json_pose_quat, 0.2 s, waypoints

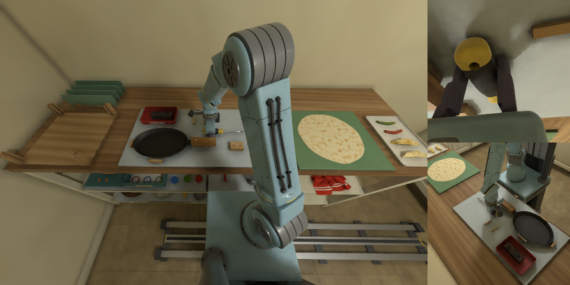R 471 206 30, 0 1 -100, 100 2 0, 38. Camera 11 185 590, 55 0 -83, 1 -100 0
{"arm": {"position": [0.471, 0.206, 0.030], "rotation": [0.002, -0.700, -0.714, -0.002], "gripper": 0.038}}

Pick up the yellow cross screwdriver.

{"arm": {"gripper": 0.000}}
